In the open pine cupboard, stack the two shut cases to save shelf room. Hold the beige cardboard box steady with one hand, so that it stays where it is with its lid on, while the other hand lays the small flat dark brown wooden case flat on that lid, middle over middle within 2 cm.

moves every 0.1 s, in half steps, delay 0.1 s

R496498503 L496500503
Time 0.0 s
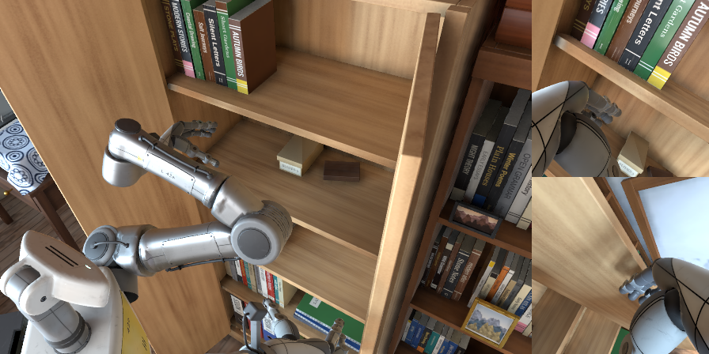C544 R505664336502551586589538476104t509490633i525612635m507613635r489613631e495674228 L457664451588545516515507401104t509510633i525388635m507387635r489387631e486663380

R496494503 L496496503
R496484501e502488500 L496484503e502492498
R496468501e500472500 L496468501e504476497
R496452501e500458500 L494454501e502462498
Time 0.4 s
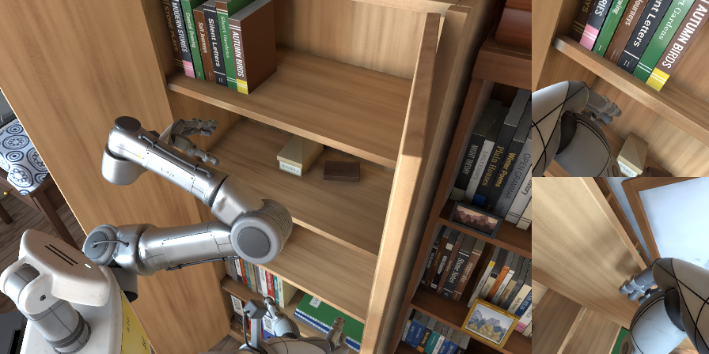C544 R505662336502551586589539476104t509490633i525612635m507613635r489613631e495673229 L457662451588545516515507401104t509510633i525388635m507387635r489387631e486662380

R496444503e501452504 L494444501e501460496
R496444503e503452504 L496444503e501460496
R496448503e503454504 L496448503e501462496
R496456503e502460502 L496458503e504466497
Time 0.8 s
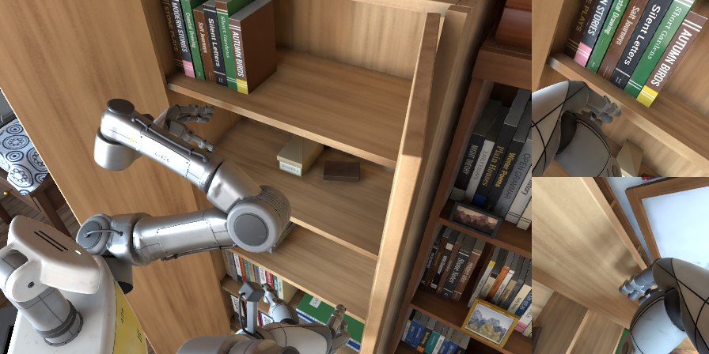C544 R504652336502551586589538476104t509490633i525612635m507613635r489613631e495663229 L457651451588545516515507401104t509510633i525388635m507387635r489387631e486653380

R496456503e502460500 L496458503e504466497
R496456501e502460500 L496458503e504466497
R496454501e502460500 L496456501e503464495
R496454501e502458500 L496454501e503464495
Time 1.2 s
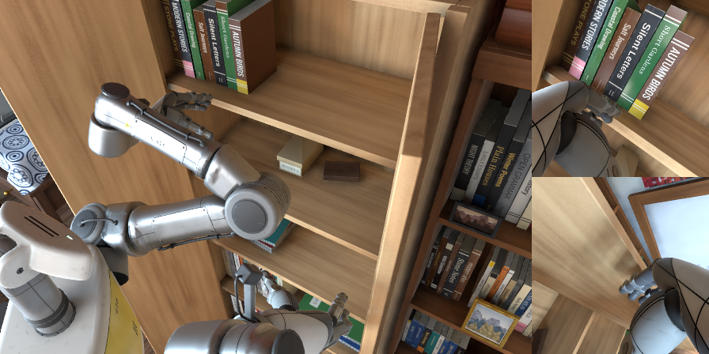C544 R505643336502551586589539476104t509490633i525612635m507613635r489613631e495654229 L457642451588545517515507401104t509510633i525388635m507387635r489387631e486644380

R496458503e502460500 L496458501e504466497
R496472503e502470498 L496472503e506476499
hold
L496498503
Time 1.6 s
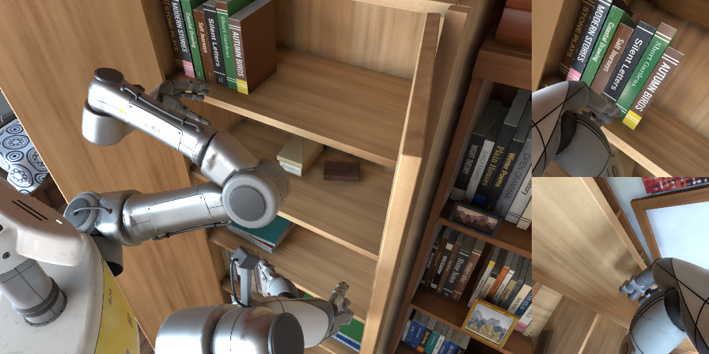C544 R504636336502551586589538476104t509490633i525612635m507613635r489613631e495646229 L457635451588545517515507401104t509510633i525388635m507387635r489387631e486635380

hold
hold
hold
hold
R496496503 Li498500500m499509500r500503500
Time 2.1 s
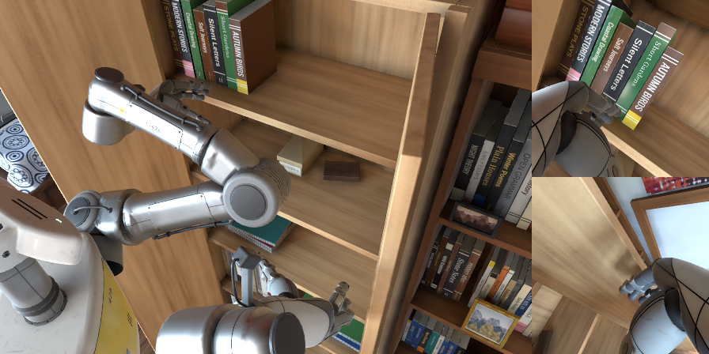C544 R505636336502551586589539476104t509490633i525612635m507613635r489613631e495646228 L457635451588545516515507401104t509510633i525388635m507387635r489387631e486635380

Li496500500m499532493r499526500
Li493500500m499556471r499558481
Li493500500m500552453r500563454
Lm502531454r501539446
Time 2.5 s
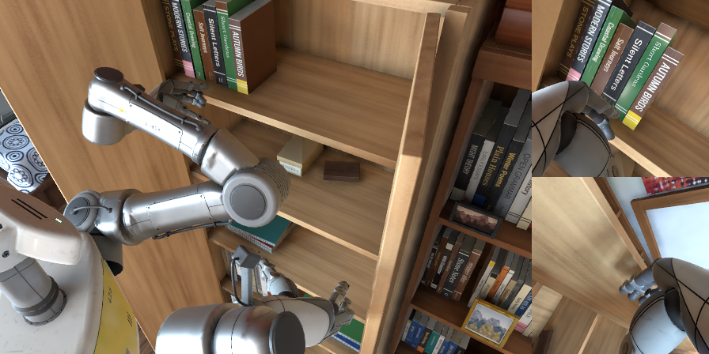C544 R505636336502551586589538476104t509490633i525612635m507613635r489613631e495646229 L457635451588545516515507401083t509510633i519388635m505434618r487431623e486635380

Lr502514463
Lr501502486
Lm500501497r501501493
Lr500499495
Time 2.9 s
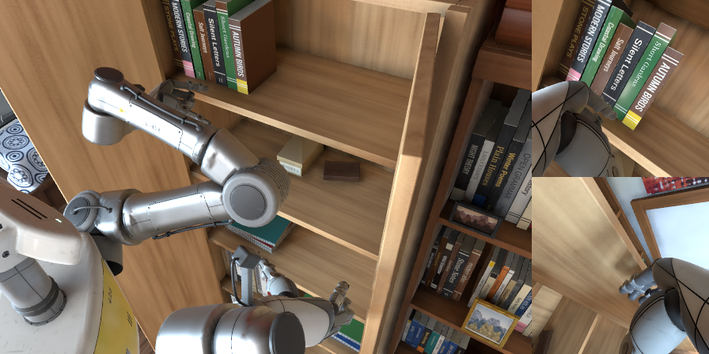C544 R505636336502551586589538476104t509490633i525612635m507613635r489613631e495646229 L457635451588545517515507401074t509510633i516388634m507453581r489457576e486635380

L487496505498496502500t501495501i500506502
R496498501 L461492509497488507500t500495501i500508502
L435488514494478513500t500490502i500513503m500500498r500500498
L419488513493466520500t500499500i500501500m500499500r500501500
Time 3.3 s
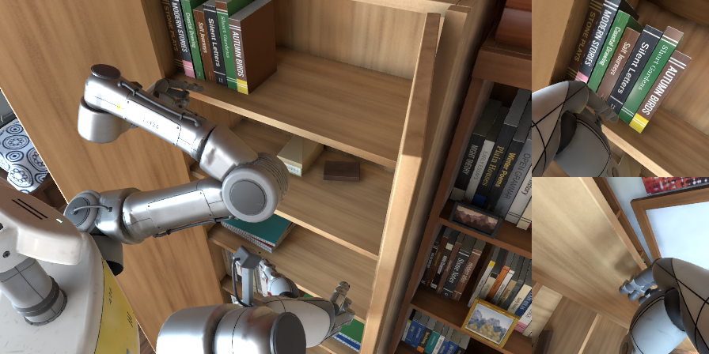C544 R505636336502551586589539476104t509490633i525612635m507613635r489613631e495646228 L452635452585548521520506402066t509506634i516394636m507453580r489456571e486633382

L414490508492456522500t500497500i500501500m500499500
L423494500494450521500t499504499i500495499m500500501r500500501
L440498495497446519500t500501500i500499500e529578527
L466504494501444516500t500501499i500497499e538620530
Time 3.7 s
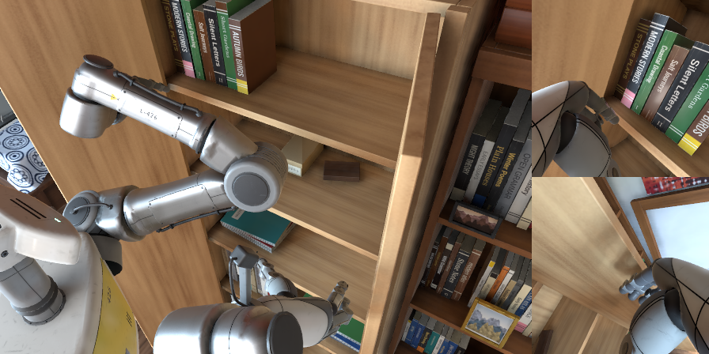C544 R504636336502551586589538476104t509490633i525612635m507613635r489613631e495646228 L435633453568560542548507413064t510504634i516395636m507453580r489457571e486633387

L487512494506444511500e536652542
L499524494512446508500e529680570
L509536496520448507500t500501500e511708581
L527550503527452505500
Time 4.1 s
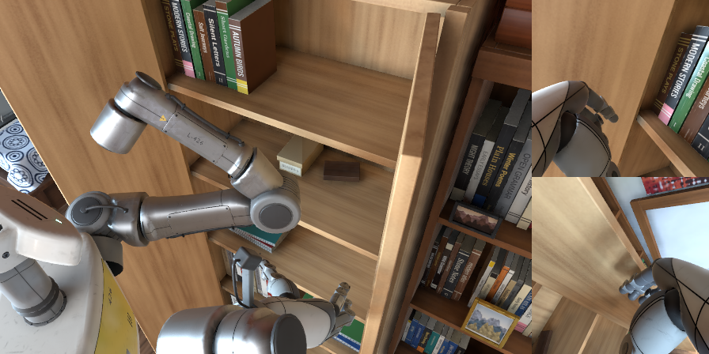C544 R505636335502551586589539476104t509490633i525612635m507613635r489613631e495646228 L432636452542561567577516438065t510504633i516393635m507453580r489457571e493659397

L547562512536462506500
L562574519542478505500
L570582528542492507500
R494498501 L571584534536506508500e358712536
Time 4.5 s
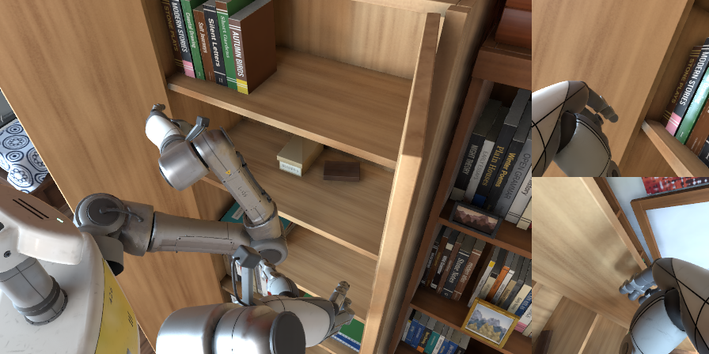C544 R505636336502551586589539476104t509490633i525612635m507613635r489613631e495646228 L442648455521541589588532464065t510505634i516393635m507453580r489457571e484709409

L568582538526518507500e359668528
L569580542518526509500e364626533
L571578544512530510500e369594549
L573574543506534513500e383572540
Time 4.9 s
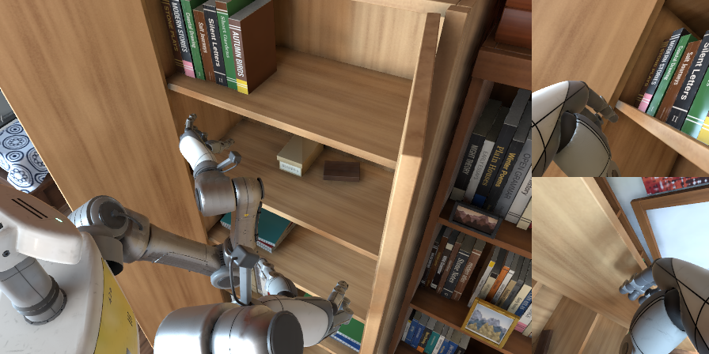C544 R504635336502551586589538476104t509490633i525612635m507613635r489613631e495645228 L457664463529526592581544462065t510505634i516393635m507453580r489457571e456745416

L575572543503538514500e402554520
L577568541496538513500e426542506
R491502506500498500500 L579562540492538514500e446528504
R474508525502492502500 L581558540488538514500e464514505
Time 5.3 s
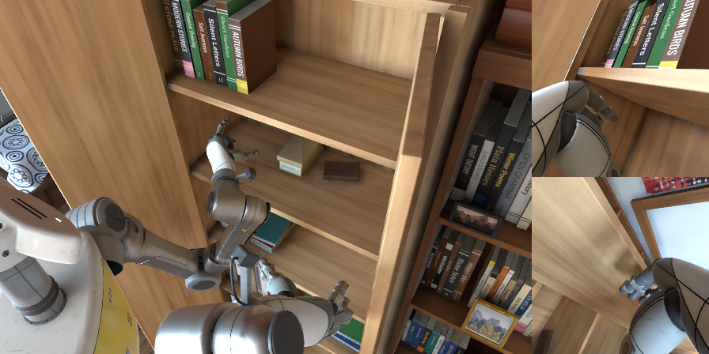C544 R504636336501551586589538476104t509490633i525612635m507613635r489613631e495646228 L474678472548529583565551444065t510505634i516393635m507453580r489457571e436757422

R456520547507486503500 L585556539484538515500e479506508
R447530567509480504500 L587556539481536516500e494498509
R448538581511474506500 L588554537477536518500e508492511
R455548588513472504500 L589554532475534519500e523486512
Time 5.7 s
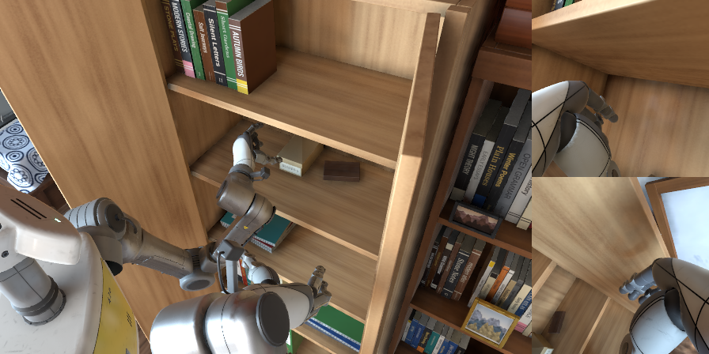C544 R496640346491547588590541487104t509490633i525612635m507613635r489613631e499647234 L492690479563543565543550425065t510505634i516393635m507453580r489457571e431759424

R466556590513472502500 L591552530473532519500e533482514
R476562590514472499500 L593550528471530520500e543474512
R483564593516474497500 L594548523469530520500e557468502
R490568591517476495500 L591548522467528520500
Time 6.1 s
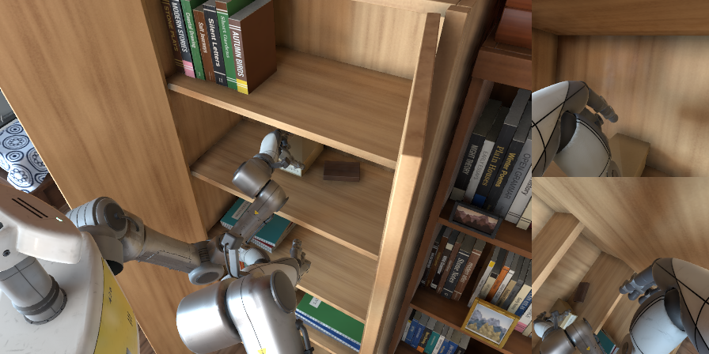C544 R489652365473538588590542509104t509490633i525612635m506613635r489613631e507658247 L512702485567562541519538410065t510505634i516393635m507453580r489457571e437755426

R494568591517478495500 L589546520468526522500
R498570590517482495500 L581542520469524522500
R498566586517484493500 L572536515473520519500
R497558574515488493500 L561532513475518517500
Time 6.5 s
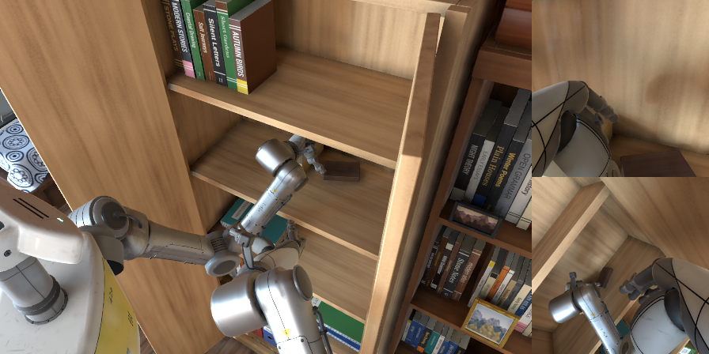C544 R488665384461529587589537527104t509490633i525612635m506613635r489613631e512675260 L530712488561578514498519402065t510505634i516393635m507453580r489457571e449747428

R496546558513492494500 L552526509479516516500
R497534541509496496500 L544520506482512513500
R499524527508498497500 L531514502488508510500
L514506497493506505500
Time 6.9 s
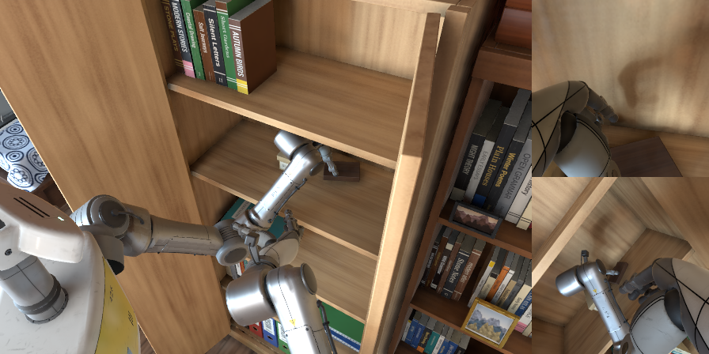C544 R487674396456524587588532535104t509490633i525612635m506613635r489613631e512688269 L540718490553585496487504401065t510505634i516393635m507453580r489457571e457739431

R498502500
L497496496
hold
hold
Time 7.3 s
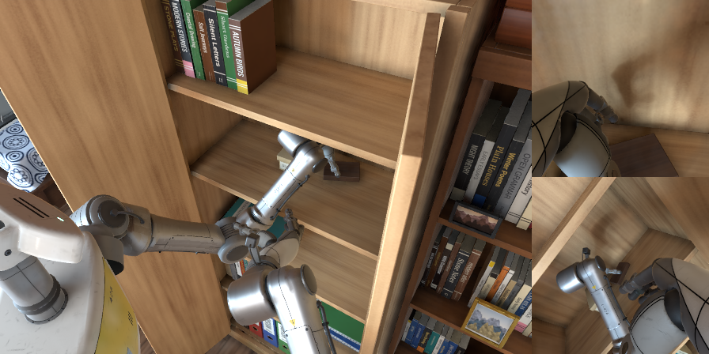C544 R487675397457523587588530536104t509490633i525612635m506613635r489613631e512690270 L541719490551586494485502401065t510505634i516393635m507453580r489457571e459737432

hold
L499496496
R497498496 L497494496
hold
hold
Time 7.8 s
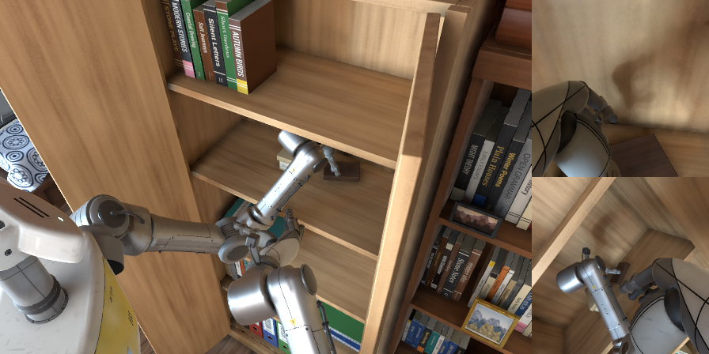C544 R487675397457523587588530536104t509490633i525612635m506613635r489613631e512690270 L542718490551586494485502401065t510505634i516393635m507453580r489457571e459737432

hold
Rt501504500i501507497m500508499r499507498
R497498496t501508501i501506497m499515496r497514495
Rt503522503i501508497m498515496r497514495
Rt505531502i501512494m498514495r498514494
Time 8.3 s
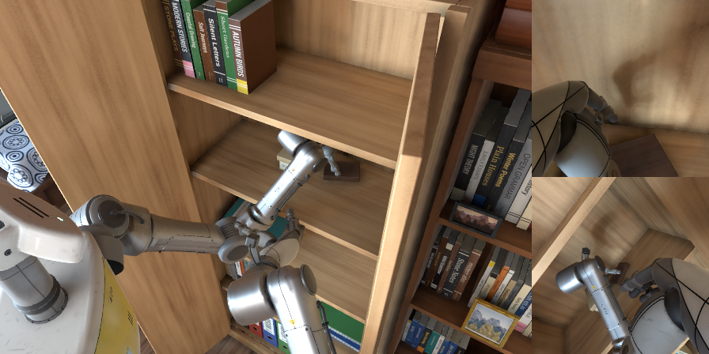C544 R487675397457523587588530536104t509494634i526617633m506620634r488620629e512690270 L541718490551586494485502401065t510505634i516393635m507453580r489457571e459737432

Rt505531501i501512494m499514494r499510495
Rt504525499i500506497m500514494r500508496
Ri500506497m500514493r500504498
Rt501507499i500506497m500512493
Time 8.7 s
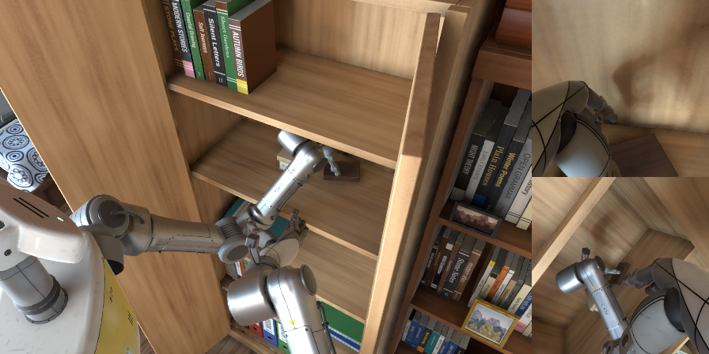C544 R487675397457523587588530536088t515528636i526627629m505639627r485635623e512690270 L541718490551586494485502401065t510505634i516393635m507453580r489457571e459737432

Ri500505496m500510494
Rt500499500i501506497m500507496
Rm500505497
Rt500498500m500505497
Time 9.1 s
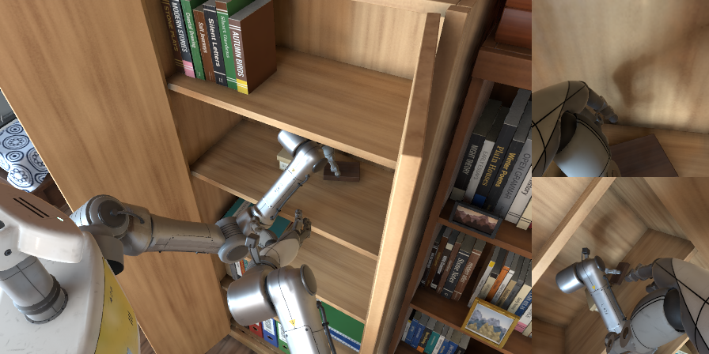C544 R487675397457523587588530536092t516535635i526633624m505653620r485637622e512690270 L541718490551586494485502401065t510505634i516393635m507453580r489457571e459737432

Rm500505497
Rt500500499i500501500
R495498497t500502499m500504497
Rt501503499m500504497
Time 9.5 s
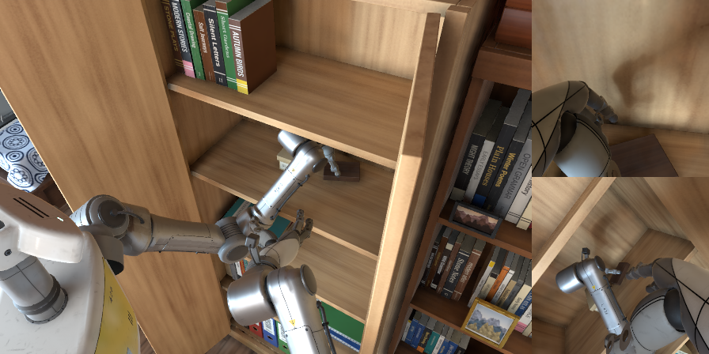C544 R487675397457523587588530536098t516533635i527636623m505659616r485637622e512690270 L541718490551586494485502401065t510505634i516393635m507453580r489457571e459737432

Rt501504499m500504497
Rm500504497
Rm500503497
Rt500501499
L499504496
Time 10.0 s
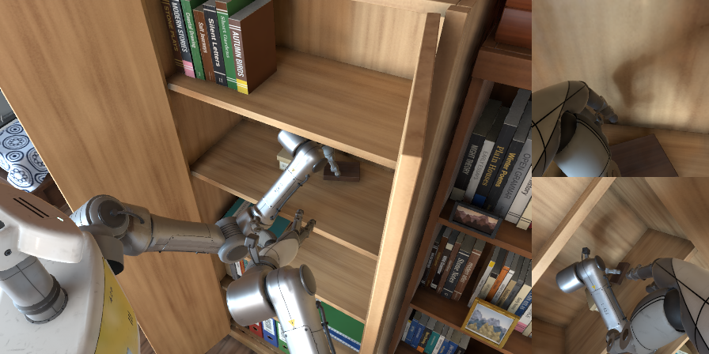C544 R487675397457523587588530536097t517538633i527636623m505665611r485637622e512690270 L541718490551586494485502401065t510505634i516393635m507453580r489457571e459737432

L501516494
Rt500501499 L503526493e487512498
L505528493
L505526495
